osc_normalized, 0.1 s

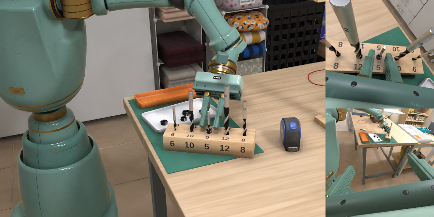R 437 -97 293, -20 94 -27, 88 30 38, 110. L 377 703 60, 73 -7 -68, -10 -100 0, 22. Camera 1251 901 548, -84 -30 -44, -30 95 -7

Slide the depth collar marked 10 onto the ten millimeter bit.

[0.000, 0.000, 0.000, 0.000, 0.000, 0.000, -1.00, -0.087, -0.018, 0.051, 0.000, 0.000, 0.000, 0.60]
